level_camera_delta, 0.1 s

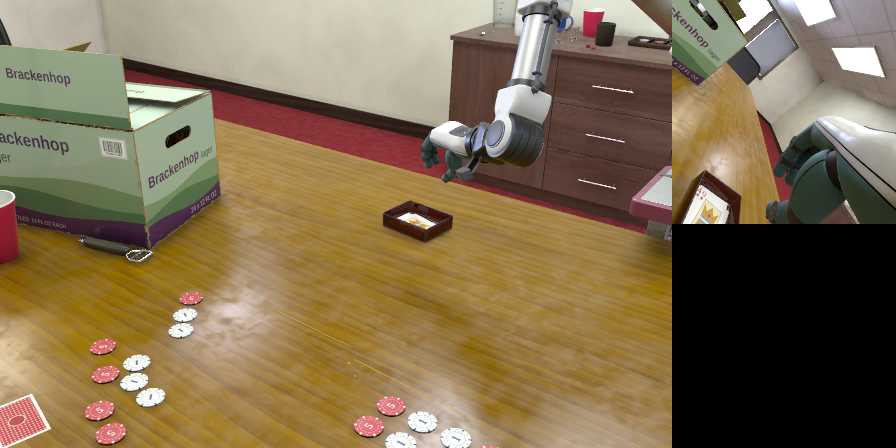R 191 491 1241, -7 83 55, -54 -50 68, 26, tips 15 26 124, 24 68 125, 7 67 125, -10 40 66. Camera 637, -1 44 90, 100 1 0

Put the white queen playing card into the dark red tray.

R500495499499500499501t500499500i500500500m500500500r500500500
